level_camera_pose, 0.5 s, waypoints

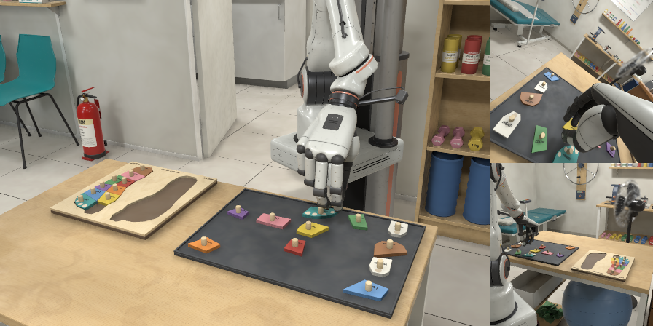R 174 509 948, 0 100 0, -51 -1 -86, 16, tips 21 48 177, 34 85 178, 9 85 178, -14 57 94, -30 55 85. Camera 588, -2 40 91, 100 4 0
R544627487500600500449499414016t500500500i500500500m500500500r500500500l500500500

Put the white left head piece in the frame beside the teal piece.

R573629480500600499454499411016t499500500i500501500
